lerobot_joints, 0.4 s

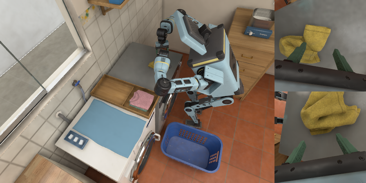R joints 137 34 -91 109 -71 85 -38, 454 -92 937, -8 15 -99, 92 38 -1, 84. L joints 140 37 -94 123 95 -78 44, 442 90 932, 18 -16 -97, 67 74 0, 75. Torso joints 321. Base. Camera 244 1070 2023, 24 -53 -82, -95 -28 -10
{"right_j1.pos": 136.6, "right_j2.pos": 33.8, "right_j3.pos": -91.5, "right_j4.pos": 108.9, "right_j5.pos": -70.6, "right_j6.pos": 84.8, "right_j7.pos": -37.6, "right_grip.pos": 77, "left_j1.pos": 139.6, "left_j2.pos": 36.8, "left_j3.pos": -93.5, "left_j4.pos": 122.7, "left_j5.pos": 95.4, "left_j6.pos": -78.3, "left_j7.pos": 44.4, "left_grip.pos": 68, "t1.pos": 321.4, "forward.pos": 0.0, "left.pos": 0.0, "turn_left.pos": 0.0}

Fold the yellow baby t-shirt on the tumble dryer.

{"right_j1.pos": 133.6, "right_j2.pos": 33.2, "right_j3.pos": -93.3, "right_j4.pos": 109.7, "right_j5.pos": -74.4, "right_j6.pos": 82.0, "right_j7.pos": -36.8, "right_grip.pos": 77, "left_j1.pos": 137.8, "left_j2.pos": 36.9, "left_j3.pos": -96.5, "left_j4.pos": 123.8, "left_j5.pos": 91.7, "left_j6.pos": -75.6, "left_j7.pos": 45.4, "left_grip.pos": 68, "t1.pos": 321.0, "forward.pos": -0.1, "left.pos": -0.1, "turn_left.pos": 0.0}
